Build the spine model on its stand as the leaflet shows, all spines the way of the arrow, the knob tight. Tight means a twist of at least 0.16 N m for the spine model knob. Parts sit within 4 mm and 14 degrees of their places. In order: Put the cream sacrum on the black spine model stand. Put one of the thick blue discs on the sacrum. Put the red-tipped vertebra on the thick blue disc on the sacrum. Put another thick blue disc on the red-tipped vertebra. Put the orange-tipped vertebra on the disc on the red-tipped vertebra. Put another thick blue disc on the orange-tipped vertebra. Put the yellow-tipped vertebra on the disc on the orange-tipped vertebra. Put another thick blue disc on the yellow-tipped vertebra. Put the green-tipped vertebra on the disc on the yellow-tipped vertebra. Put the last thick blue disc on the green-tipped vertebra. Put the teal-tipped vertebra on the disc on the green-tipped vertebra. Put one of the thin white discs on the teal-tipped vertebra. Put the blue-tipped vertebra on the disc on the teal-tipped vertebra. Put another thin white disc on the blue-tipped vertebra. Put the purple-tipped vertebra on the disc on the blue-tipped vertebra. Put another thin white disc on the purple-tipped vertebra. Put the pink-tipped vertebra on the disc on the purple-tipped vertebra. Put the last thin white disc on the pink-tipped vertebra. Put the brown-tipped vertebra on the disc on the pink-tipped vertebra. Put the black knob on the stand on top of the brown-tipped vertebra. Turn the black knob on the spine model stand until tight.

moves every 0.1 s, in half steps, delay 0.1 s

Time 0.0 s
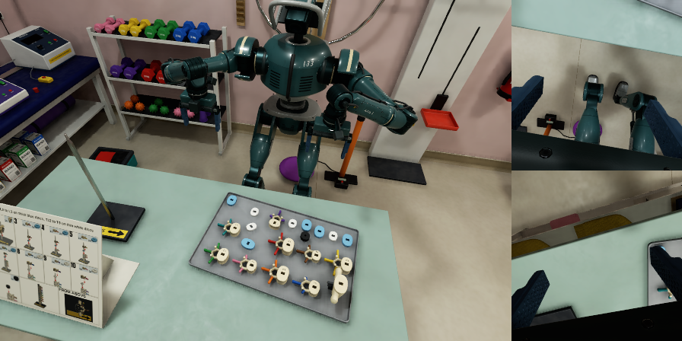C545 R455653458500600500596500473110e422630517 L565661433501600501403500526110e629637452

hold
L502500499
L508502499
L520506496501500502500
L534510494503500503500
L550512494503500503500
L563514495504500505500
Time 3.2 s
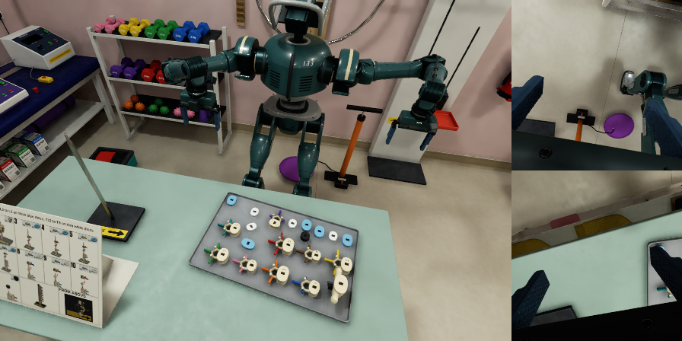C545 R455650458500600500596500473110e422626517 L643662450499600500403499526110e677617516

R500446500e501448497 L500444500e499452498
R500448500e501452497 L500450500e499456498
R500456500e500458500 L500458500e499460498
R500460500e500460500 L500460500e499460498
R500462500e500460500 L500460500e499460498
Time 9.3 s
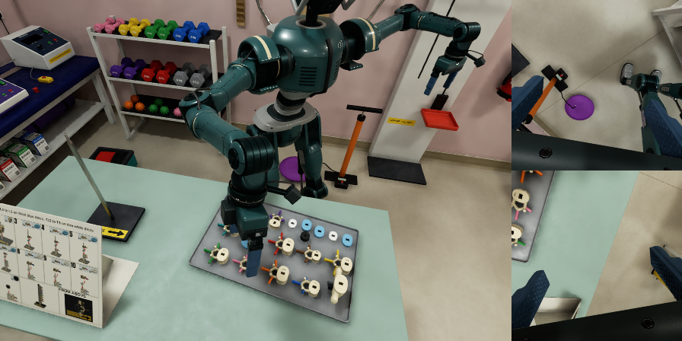C545 R483633318487595471509472404110e466600402 L683636503500600500413500451110e662591574

R258512461464618502500e465500519
R265508489465608504500e467500520
R281502512466596506500
R307500527469584509500
R337500535473568509500
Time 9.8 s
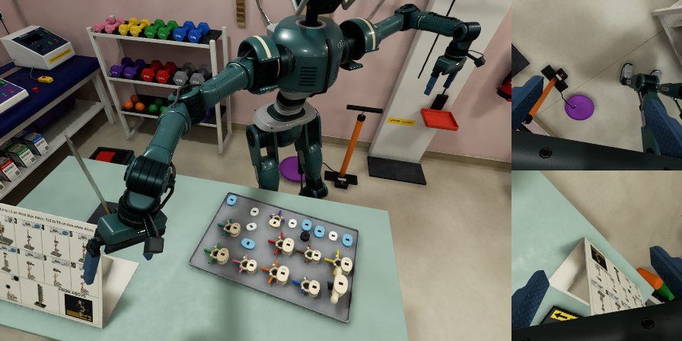C545 R425635317455585472434447447110e458600406 L683636503500600500413500451110e662591574

R370498536478554509500
R407496531483538507500
R444496522490524507500
R478498509
hold
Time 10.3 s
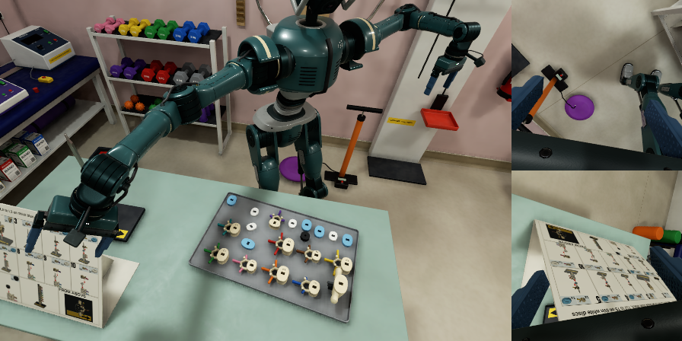C545 R404635324443579477425439476110e456600408 L683636503500600500413500451110e662591574

R499500498500500500500
hold
R502500499
R514502492499496498500
R543512469497486497500
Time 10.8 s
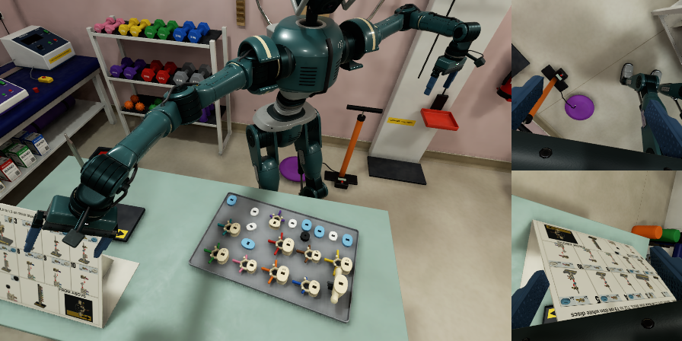C545 R404635323443579477425439476110e456600408 L683636503500600500413500451110e662591574

R597528433491468493500
R662552405487452486500
R726576398486440478500e528526484
R783600415489430468500e535536481
R833620455492426456500e535546485
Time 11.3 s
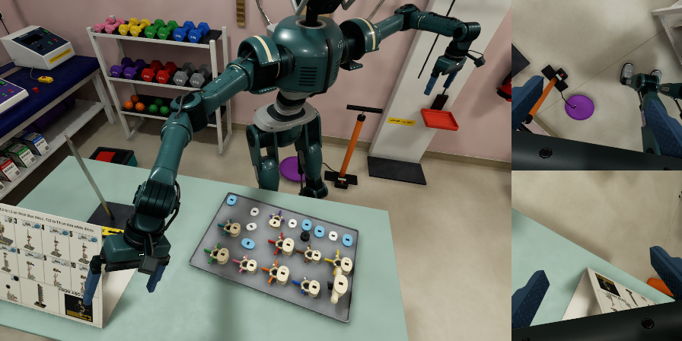C545 R451650301473582449433446450110e462606404 L683636503500600500413500451110e662591574

R854630511496428445500e530554489
R852628566504434438500e533556490
R819612612512444436500e531558496
R774588638518456440500e527556502
R716562641521468448500e521548504
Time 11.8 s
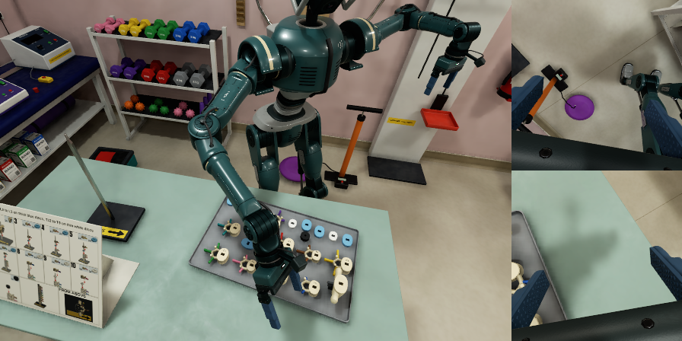C545 R536680318543579456449480416110e471620402 L684636503500600500413500451110e662591574

R656540621519478457500e515538505
R593522582514486472500
R543510540509494485500
hold
hold
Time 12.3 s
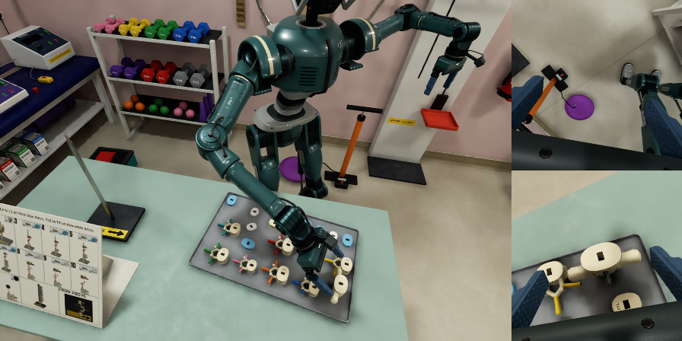C545 R559686336564571469457500410110e473626403 L683636503500600500413500451110e662591574

R498498501
R498500501500500500493
R500500500
R500500500500500500493
hold
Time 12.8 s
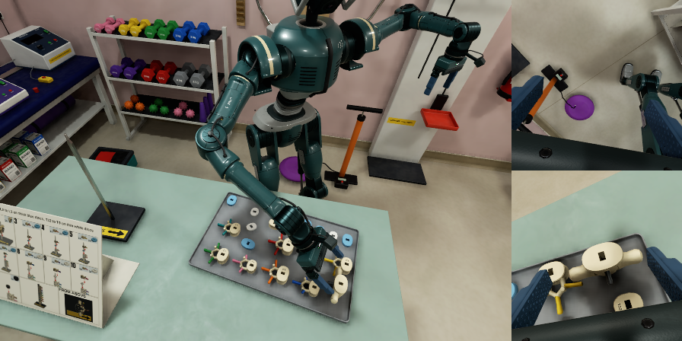C545 R559686336564571470457500410099e473626403 L683636503500600500413500451110e662591574

R500500500500500500493
hold
R500500500500500500493
hold
R500500500500500500493
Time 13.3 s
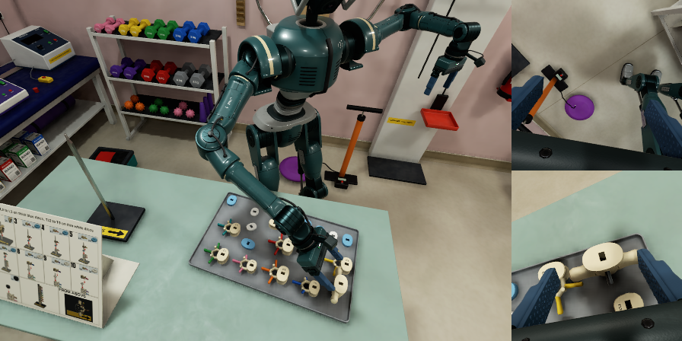C545 R559686336564571470457500410085e473626403 L684636503500600500413500451110e662591574

hold
R499500498500500500493
hold
R500500500500500500493
hold
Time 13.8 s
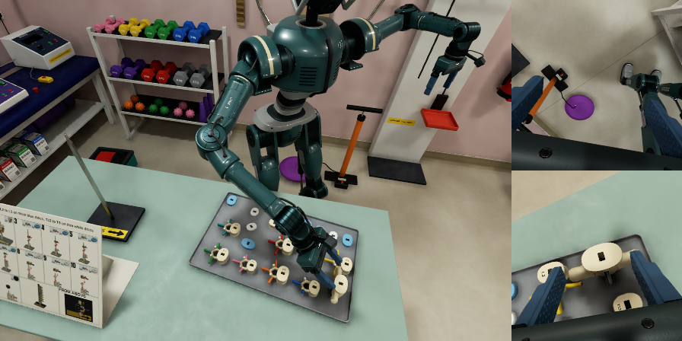C545 R559686336564571470457500410064e473626403 L683636503500600500413500451110e662591574

R501500502500500500493
R500500500
R500500500500500500493
hold
R500500500500500500493
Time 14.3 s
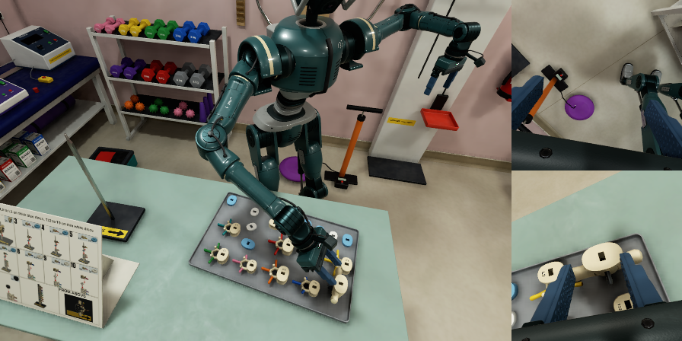C545 R559686336564571470457500410050e473626403 L683636503500600500413500451110e662591574

hold
R500500500500500500493
hold
R500500500500500500493
hold
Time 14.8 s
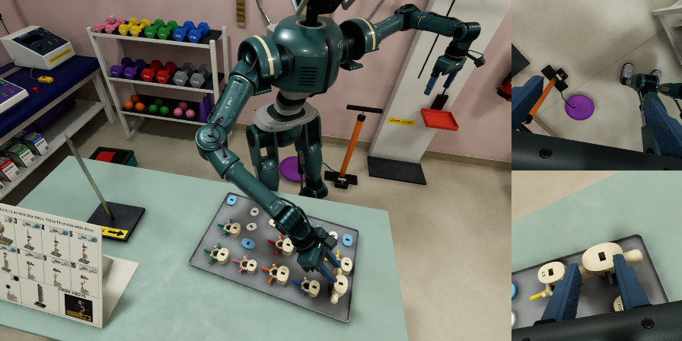C545 R559686336564571470457500410029e473626403 L683636503500600500413500451110e662591574

R500500500500500500492
hold
hold
R497508499498496501500
R494522496498492501500
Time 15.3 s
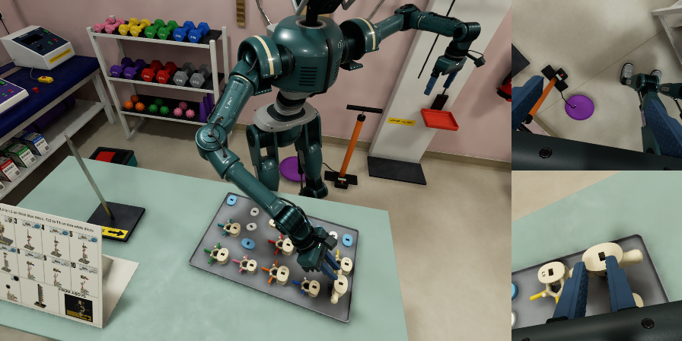C545 R559687336564571470458500409021e473627403 L684636503500600500413500451110e662591574

R491536495498490501500
R489544494500490500500
R491544495500492500500
R495540498
R500536500
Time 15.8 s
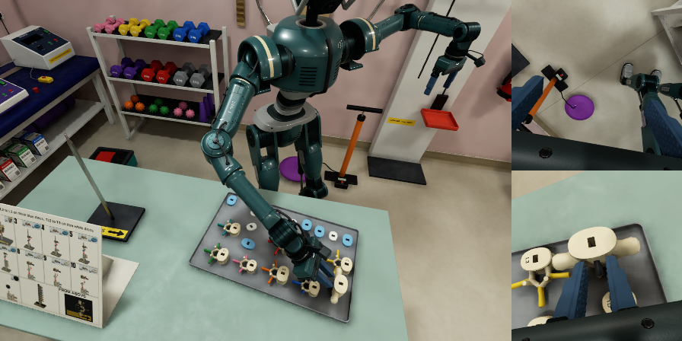C545 R557697335566571475465499406021e477633404 L683636503500600500413500451110e662591574

R499532498
R500522500
R500510500
hold
R500502500500500500493
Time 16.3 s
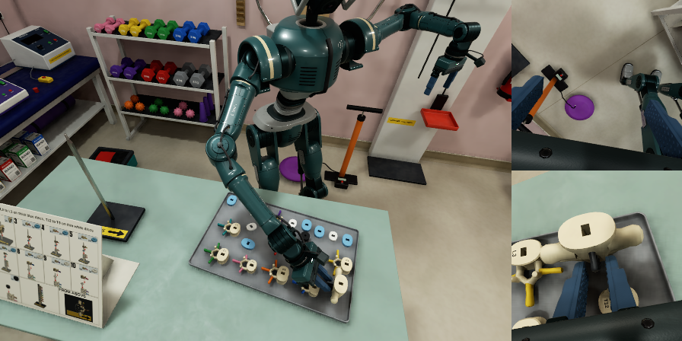C545 R557702335566571474464499407021e479636405 L683636503500600500413500451110e662591574

hold
R500500500500500500494
hold
R500498500500500500497
R500500500
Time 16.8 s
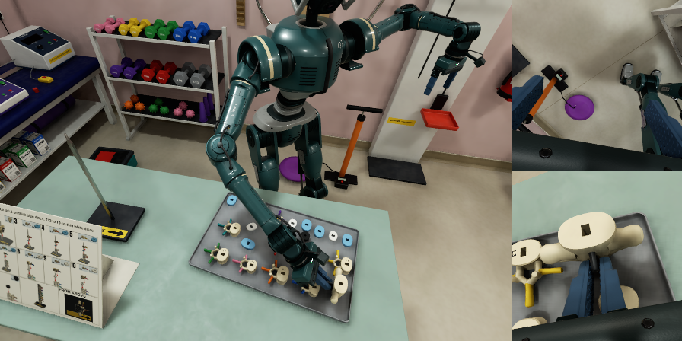C545 R557702335566571474464499407007e479636405 L684636503500600500413500451110e662591574

hold
R500490500
R500472500500500500497
R499454498
R498442501
R500442500
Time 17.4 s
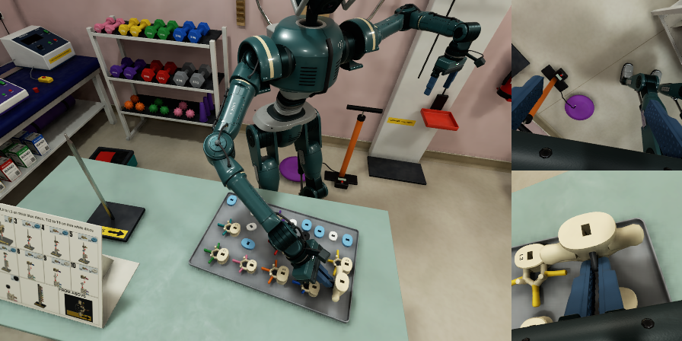C545 R557695334566571474464499407006e476631404 L683636503500600500413500451110e662591574

R500452500
R500470500
hold
hold
R498498501
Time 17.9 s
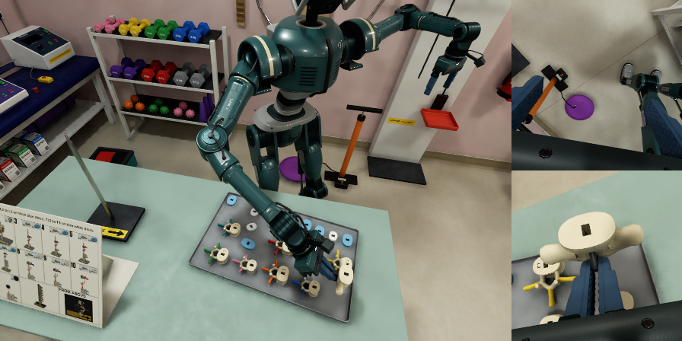C545 R557687334566571474464499407006e474628403 L684636503500600500413500451110e662591574

R484492504499504498500
R465482509499508498500
R437470516499516498500
R417458520500522500500
R404450525502524499500
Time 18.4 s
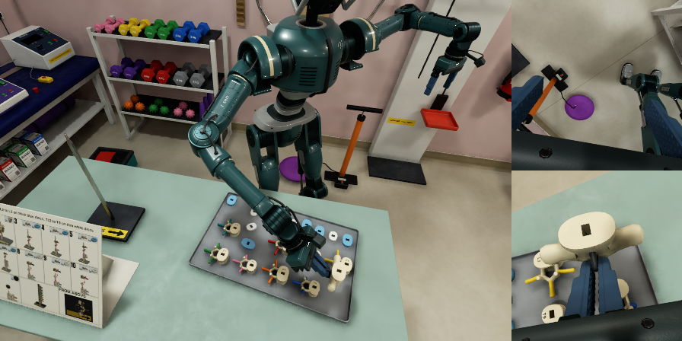C545 R548682337564570468457499410006e461622408 L684636503500600500413500451110e662591574

R401446527501526497500
R398444526499530498500
R398444526500530500500
R398442526500532500500
R401442527499532498500
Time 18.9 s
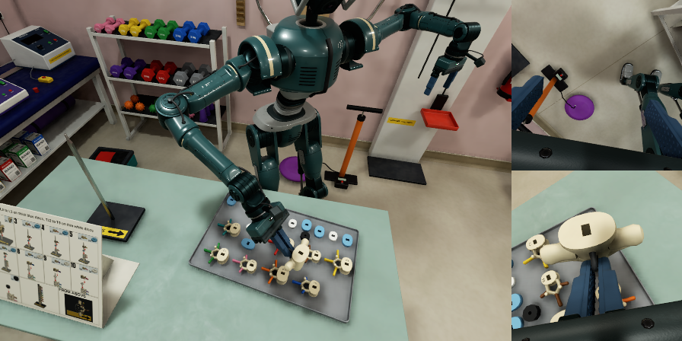C545 R524669343555570454437499422006e443610420 L683636503500600500413500451110e662591574

R401440527499534498500
R398438526501536497500
R398438526502536499500e464454578
R398438526500538500500
R401436527497540499500
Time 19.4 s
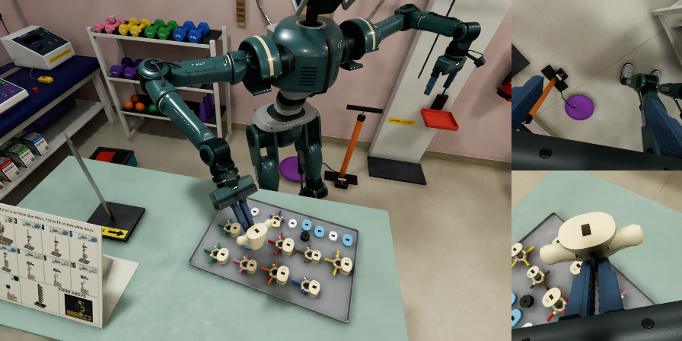C545 R494652351537569438414500449006e429593445 L684636503500600500413500451110e662591574

R399436528500542500500
R399436528500542500500
R396436527500544500500
R396436527500548500500
R397436528500550500500
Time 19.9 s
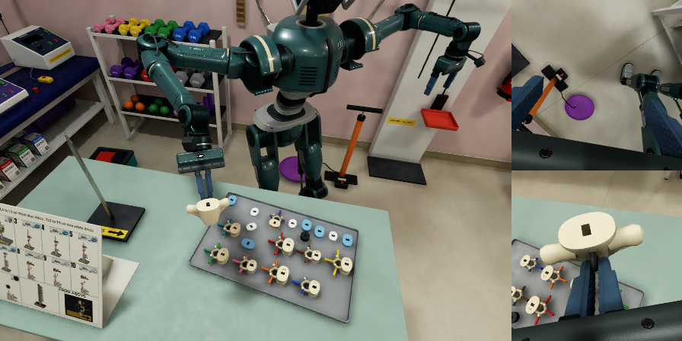C545 R467635359510568428401500485006e426585465 L683636503500600500413500451110e662591574

R397436528498550501500
R392438528498554501500
R391438529500558500500
R393442530500558500500e506486519
R395446529500558500500e506486508
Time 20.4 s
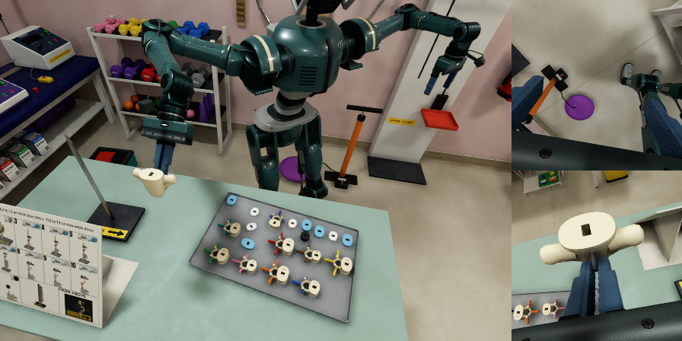C545 R440618368475568431406500534006e427580476 L683636503500600500413500451110e662591574

R397448528500560500500e506482498
R399452528500560500500e506478489
R402458526500560500500e506480478
R408464524501560502500
R411468525503560501500
